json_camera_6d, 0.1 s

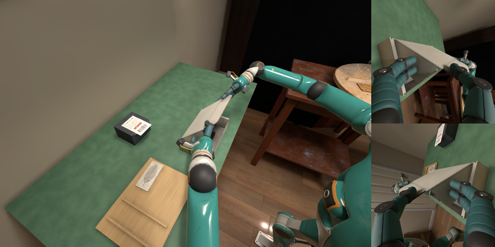R 163 -106 752, -75 65 -16, -3 21 98, 67, tips 0 -43 146, 12 41 146, -12 42 147. L 59 34 623, 7 -44 90, 45 -79 -42, 68, tips 0 43 146, 12 -41 147, -12 -42 147. Base. Camera 641, 2 -69 -73
{"right": {"position": [0.163, -0.106, 0.752], "rotation": [-0.666, -0.734, 0.133, -0.032, 0.206, 0.978], "gripper": 0.067, "thumb": [0.000, -0.043, 0.146], "index": [0.012, 0.041, 0.146], "middle": [-0.012, 0.042, 0.147]}, "left": {"position": [0.059, 0.034, 0.623], "rotation": [-0.890, -0.432, -0.142, 0.449, -0.787, -0.422], "gripper": 0.068, "thumb": [0.000, 0.043, 0.146], "index": [0.012, -0.041, 0.147], "middle": [-0.012, -0.042, 0.147]}, "base": [0.000, 0.000, 0.000]}

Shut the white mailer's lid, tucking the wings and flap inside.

{"right": {"position": [0.166, -0.107, 0.751], "rotation": [-0.675, -0.737, -0.024, -0.121, 0.078, 0.990], "gripper": 0.066, "thumb": [0.000, -0.042, 0.145], "index": [0.012, 0.041, 0.146], "middle": [-0.012, 0.041, 0.147]}, "left": {"position": [0.062, 0.034, 0.619], "rotation": [-0.807, -0.562, -0.182, 0.585, -0.716, -0.380], "gripper": 0.067, "thumb": [0.000, 0.044, 0.146], "index": [0.012, -0.042, 0.147], "middle": [-0.012, -0.041, 0.147]}, "base": [0.000, 0.000, 0.000]}
